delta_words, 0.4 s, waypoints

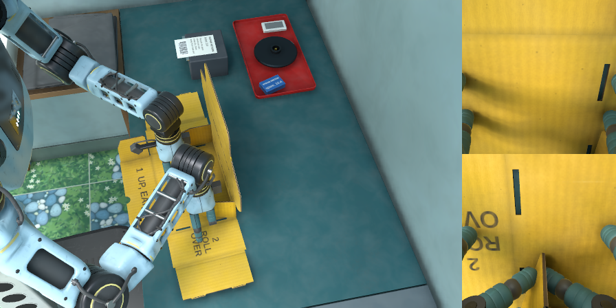R -78 1002 507, 1 100 0, -26 0 96, 99, tips 18 -57 131, 19 57 131, -19 6 124, -19 -8 125. L -151 1008 645, 0 100 0, -26 0 97, 112, tips 18 66 131, 19 -67 131, -19 -67 131, -19 66 131. Base. Camera 1022, -1 83 56, 100 1 0

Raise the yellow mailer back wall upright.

R left 2 down 15 away 1 tipleft 1t500499500i500500500m500491496r500512494 L left 1 down 10 tipaway 0 close 10t500495502i500506503m500505502r500493503 B500500500
